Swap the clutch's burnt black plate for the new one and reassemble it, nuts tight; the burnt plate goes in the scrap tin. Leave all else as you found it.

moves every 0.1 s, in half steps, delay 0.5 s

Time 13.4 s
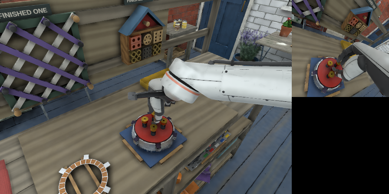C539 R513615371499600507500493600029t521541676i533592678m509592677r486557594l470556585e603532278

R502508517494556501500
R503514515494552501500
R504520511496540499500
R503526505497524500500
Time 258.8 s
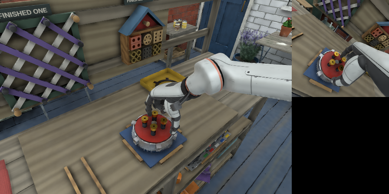C539 R519621368500600499436500577068t522508677i523632678m508562605r486557594l470555585e609533271

R519498490i501490501
R511500483i501491501
R504500480i502492501
R496500476
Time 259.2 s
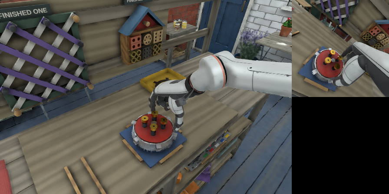C539 R522621371500600500436500577069t522508677i520633677m508562605r486557594l470555585e609533270

R489500475
R482500478i504499500
R476502482i504502500
R472502490i504506500
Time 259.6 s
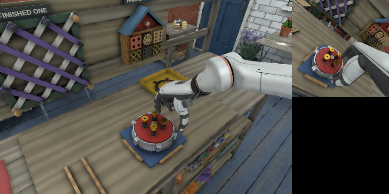C539 R526621369500600500437500578065t522508677i519625678m508562605r486557594l470555585e612534266

R476500498i502508500
R479500506i501510500
R484500513i500512500
R490500518i499512500
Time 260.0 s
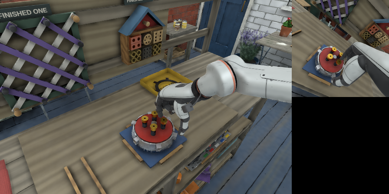C539 R524621365500600500438500578060t522508677i521616678m508562605r486557594l470555585e614534266

R499498523i498510499
R505498525i497508499
R514498524i497505499
R521498522i496501500
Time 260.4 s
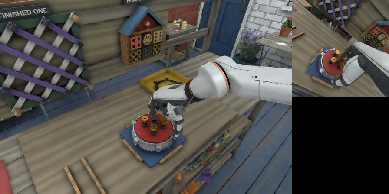C539 R519621364500600500437500577061t522508677i524619678m508562605r486557594l470555585e612533269

R523500516i496497500
R524500509i497493500
R517498504i499491500
Ri500492501
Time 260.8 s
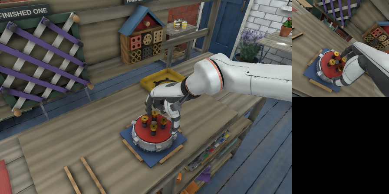C539 R519621368500600499436500577067t522508677i524631678m508562605r486557594l470555585e609533271

Ri501492501
Ri501491501
R501500498i502491501
Ri502491501
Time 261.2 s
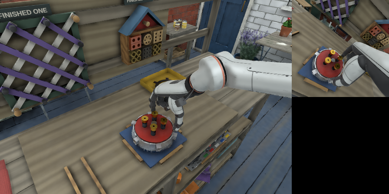C539 R522621371500600500436500577068t522508677i520632677m508562605r486557594l470555585e609533270

hold
Ri503491501
hold
hold
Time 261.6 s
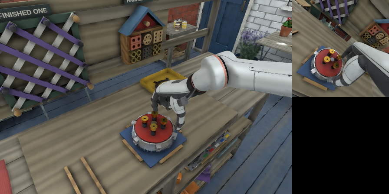C539 R523621372500600500437500577066t522508677i519628678m508562605r486557594l470555585e610533270

R508500494i503491500
R516500490
R516502484
R509500479i502492501
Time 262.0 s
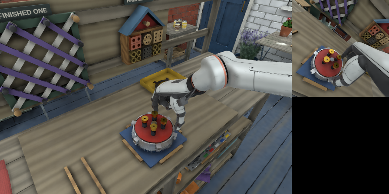C539 R523621372500600500437500578065t522508677i520626678m508562605r486557594l470555585e610533270

R504500477i502495501
R496500476
R488502477i502501500
R481500479i502504500
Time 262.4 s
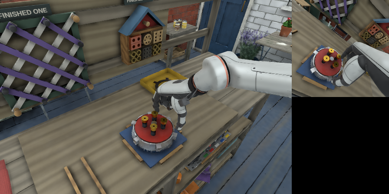C539 R525621372500600500437500578064t522508677i521624678m508562605r486557594l470555585e610533269

R476500485i501507500
R474500491i501509500
R476500498i500510500
R479500506i500512499
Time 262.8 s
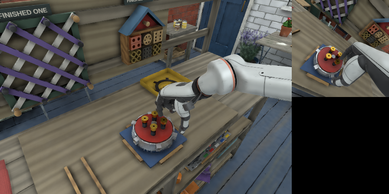C539 R526621367500600500437500578060t522508677i522616678m508562605r486557594l470555585e613534265

R484500513i499514499
R489500519i499516499
R495498525i498517499
R503498528i497518499
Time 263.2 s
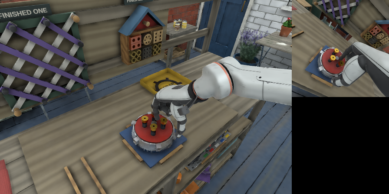C539 R521622364500600500437500578059t522508677i523615678m508562605r486557594l470555585e613534267

R511498530i496518498
R518498531i496519498
R527498527
R530500517i494504498
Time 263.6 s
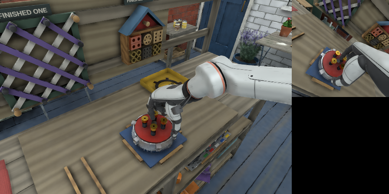C539 R518622365500600499436500577061t522508677i524618679m508562605r486557594l470555585e611533270

R523500504i498491501
R518498497i500488501
R511498496i502489501
Ri502493501
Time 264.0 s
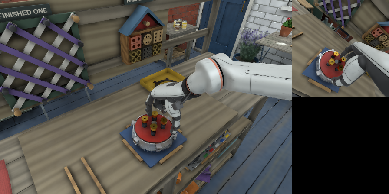C539 R520622370500600500435500576070t522508677i523636677m508562605r486557594l470555585e609533271

R501500498i502494501
hold
R501500498i501494501
R502498504i501493501
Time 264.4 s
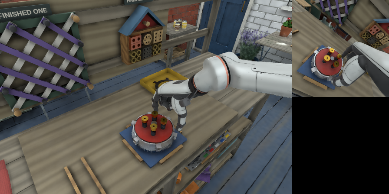C539 R525622371500600500437500577067t522508677i520629677m508562605r486557594l470555585e610533269

R504496508
R505486504i501495500
R507476495i501498500
R514472480i500501499
R521480468i500504500
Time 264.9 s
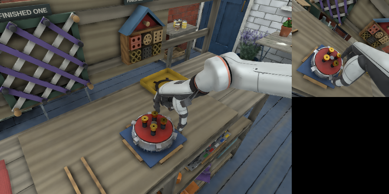C539 R525621372500600500437500578064t522508677i521625678m508562605r486557594l470555585e610533269

R522498467i499504500
R519514474
R511520486
R505518494
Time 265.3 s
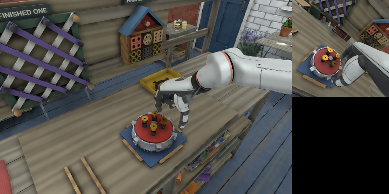C539 R527617370500600500437500577062t522508677i522620678m508562605r486557594l470555585e612534266

hold
R500504500
hold
hold
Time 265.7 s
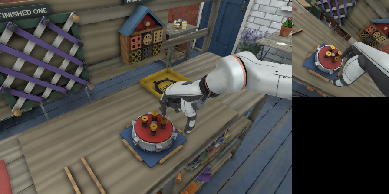C539 R531619365500600500437500577064t522508677i521624678m508562605r486557594l470555585e616535261

hold
R505498491
R508498484
R513498482
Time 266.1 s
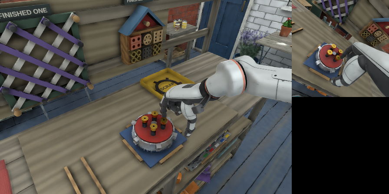C539 R531621364500600500437500577064t522508677i521624678m508562605r486557594l470555585e616535261

R514500486
R513500485
R510500482i501495500
R504500480
R496500476i503494500
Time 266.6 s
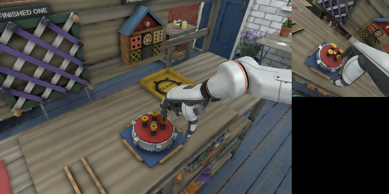C539 R532621362500600500437500577065t522508677i521627678m508562605r486557594l470555585e618536259

R489500475
R482500478i505497501
R474502481
R469502487i505505501
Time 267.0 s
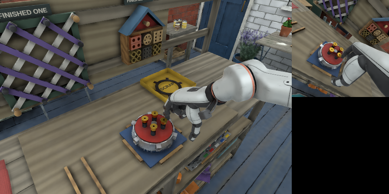C539 R534621359500600500437500578065t522508677i519627678m508562605r486557594l470555585e620537255

R473502498i502508500
R478502505i501510500
R484500513i500512500
R490500518i499511499
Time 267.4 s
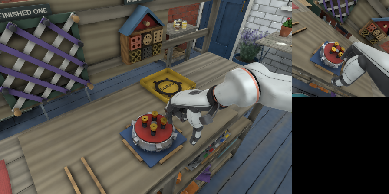C539 R533620355500600500438499578060t522508677i521617678m508562605r486557594l470555585e623538255

R498500522
R505500525i498507499
R512498526
R519498524i497500500
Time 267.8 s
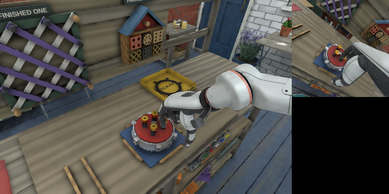C539 R527621354500600500437500577062t522508677i525620679m508562605r486557594l470555585e621536259

R523498516i496497500
R525500510i496494500
R524500502i496492500
R524500496i498490501
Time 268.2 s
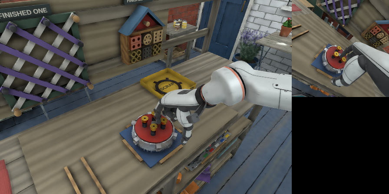C539 R527621358500600499436500577067t522508677i525631678m508562605r486557594l470555585e618535261

R519500490i500490501
R513500485i501491501
R504500480i502493501
R497500479i502496500
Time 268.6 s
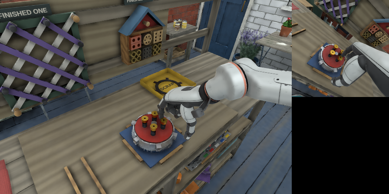C539 R531621361500600500436500577068t522508677i521632677m508562605r486557594l470555585e618536259

R489500478i503498500
R483500480
R477500484i504504501
R474500491i503507501
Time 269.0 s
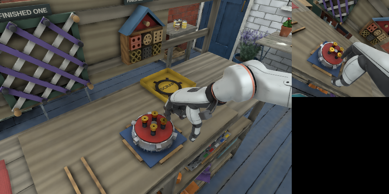C539 R534621359500600500437500577064t522508677i519623678m508562605r486557594l470555585e620537255

R474500500i502509500
R479502506i501511500
R484500513i500514499
R489500519i499513499
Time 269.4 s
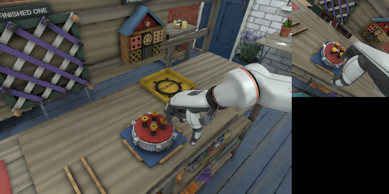C539 R532621355500600500437500578060t522508677i521616678m508562605r486557594l470555585e623538255

R496498523i498511499
R505498525
R514500524i497504499
R518500523i496499499
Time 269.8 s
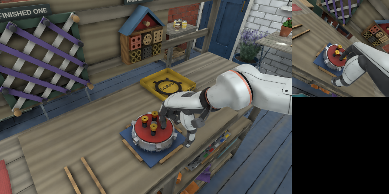C539 R527621354500600500436500577062t522508677i524619679m508562605r486557594l470555585e621536259

R523498516i496496500
R525498510i497493500
R526500503i498491501
R523500498i500490501
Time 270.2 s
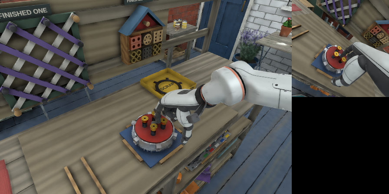C539 R526621358500600499436500577067t522508677i524631678m508562605r486557594l470555585e619536261

R516500490i501490501
R511500483i502491501
R504500480i502492501
R498500477
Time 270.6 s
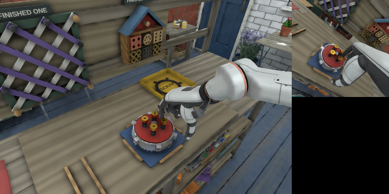C539 R531621361500600500436500577068t522508677i520633677m508562605r486557594l470555585e618536259

R489500478i503496501
R481500479
R476502482i504502500
R475502490i503507500
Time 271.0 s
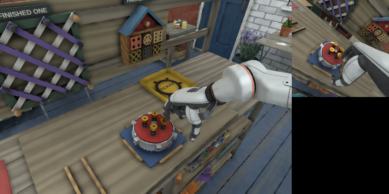C539 R534621360500600500437500578065t522508677i519626677m508562605r486557594l470555585e620537256

R476502498i502509500
R478500505i501510500
R483500514i500512499
R489500519i499512499
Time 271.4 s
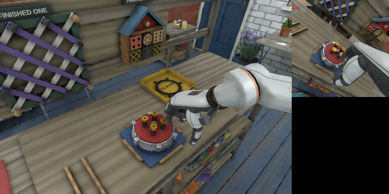C539 R532621355500600500437500578060t522508677i521616679m508562605r486557594l470555585e623538256

R498500524i498510499
R505498525i497509499
R514498524i497506499
R521498522i497501499
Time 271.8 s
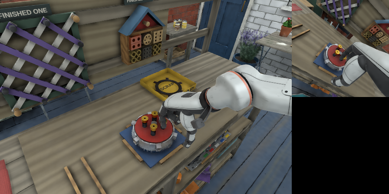C539 R527621354500600500436500577061t522508677i524619679m508562605r486557594l470555585e621536259

R524500518i496497500
R524500512i497493500
R516500506i498491501
Ri499490501
